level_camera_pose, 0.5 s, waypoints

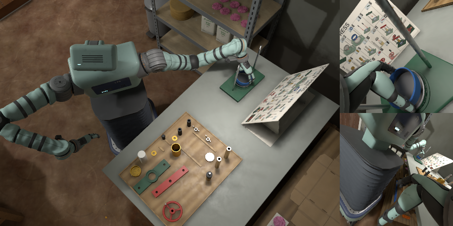R -503 1381 545, -7 96 26, 86 -7 51, 81, tips 13 -10 103, 18 89 104, 3 90 105. L 338 1379 910, -4 100 4, -69 -6 72, 81, tips 13 9 104, 18 -88 104, 4 -87 106. Base. Camera 1447, -5 89 45, 100 6 0
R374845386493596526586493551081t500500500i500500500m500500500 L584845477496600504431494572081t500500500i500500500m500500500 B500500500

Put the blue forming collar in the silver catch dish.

L585847477493599508431490571070t500483503i499511503m501508501
